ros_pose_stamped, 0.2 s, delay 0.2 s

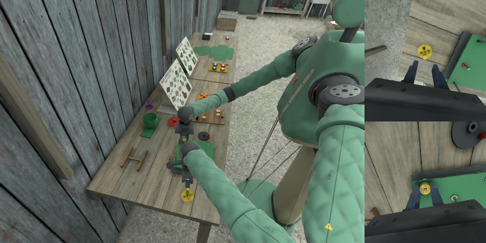R 662 69 61, 0 0 -100, -99 -16 0, 25. L 566 396 140, 0 -1 -100, 9 -100 1, 36. Base. Camera 484 890 944, 17 -73 -66, -97 -24 2
right_pose: {position: {x: 0.6618, y: 0.0694, z: 0.0606}, orientation: {x: 0.761, y: -0.648, z: 0.001, w: 0.002}}
right_gripper: {position: 0.0251}
left_pose: {position: {x: 0.5655, y: 0.3962, z: 0.1403}, orientation: {x: 0.999, y: 0.047, z: 0.001, w: 0.003}}
left_gripper: {position: 0.0361}
base: {forward: 0.0000, left: 0.0000, turn_left: 0.000}

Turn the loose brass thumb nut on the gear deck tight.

right_pose: {position: {x: 0.6617, y: 0.0694, z: 0.0612}, orientation: {x: 0.752, y: -0.659, z: 0.001, w: -0.002}}
right_gripper: {position: 0.0381}
left_pose: {position: {x: 0.5657, y: 0.3962, z: 0.1402}, orientation: {x: 0.999, y: 0.047, z: 0.001, w: 0.003}}
base: {forward: -0.0001, left: -0.0001, turn_left: 0.000}
